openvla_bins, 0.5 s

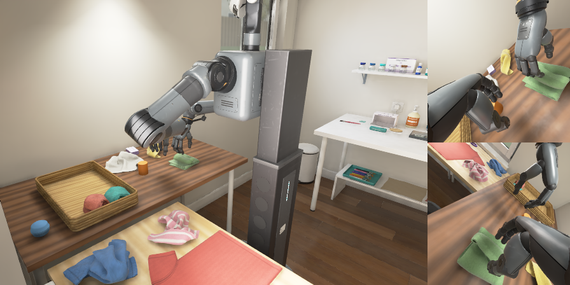R -153 34 1435, 10 87 48, -60 44 -67, 49, tips 17 14 123, 27 80 124, 6 80 124, -15 79 121. L -250 39 1283, -3 93 36, 59 31 -75, 44, tips 17 -17 124, 26 -77 125, 6 -77 125, -15 -77 121. Base. Camera 1378, 2 -93 -36

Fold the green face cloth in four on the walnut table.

129 126 129 127 129 129 131 128 128 128 128 128 128 128 127 128 128 128 128 128 128 128 128 128 128 118 128 128 128 128 128 128 128 128 128 128 128 128 128 128 128
